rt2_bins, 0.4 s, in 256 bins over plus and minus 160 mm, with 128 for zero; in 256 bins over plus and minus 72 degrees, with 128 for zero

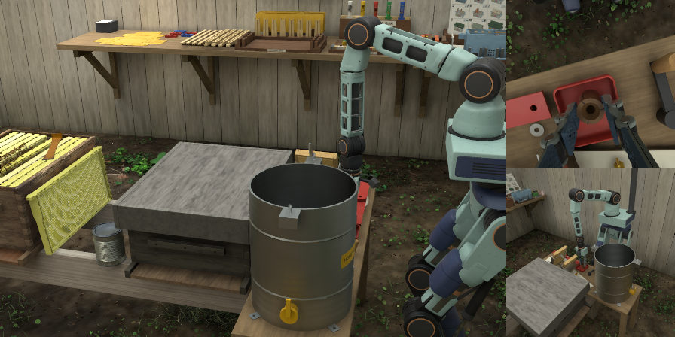R 376 -110 52, -1 1 -100, 1 100 1, 34. Base. Camera 232 1605 1000, 24 -88 -40, -97 -25 -2

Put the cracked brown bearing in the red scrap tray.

0 128 128 129 128 128 128 156 128 128 128
